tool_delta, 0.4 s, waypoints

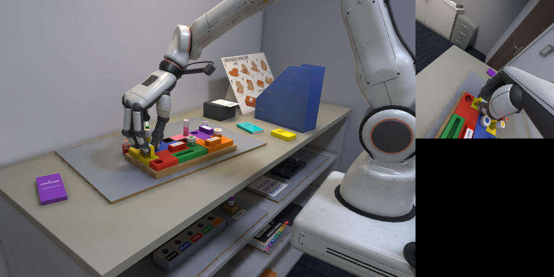R -145 326 781, -2 100 -2, -75 -3 -66, 6, tips 21 54 177, 33 81 178, 9 81 178, -14 61 79, -31 59 72. Base. Camera 1158, 1 36 93, 100 -3 0

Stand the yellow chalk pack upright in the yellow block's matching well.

R500500508501500500494t502512496i499494498m499493497r500500500l501500500 B499500500
